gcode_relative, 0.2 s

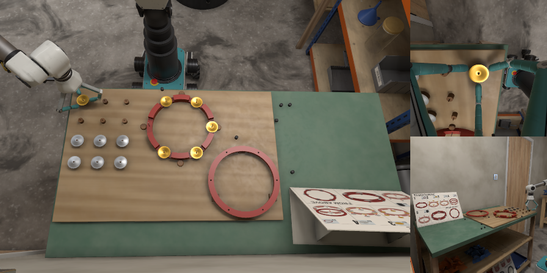R 414 -255 10, 0 0 -100, -87 49 0, 50, tips 0 -31 170, 27 15 170, -28 15 170. Base. Camera 898 151 1020, -33 5 -94, 0 100 6

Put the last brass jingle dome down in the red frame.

G91 G1 X0.1 Y-0.2 Z-0.4 A0.0 B0.0 C0.0 S49.9
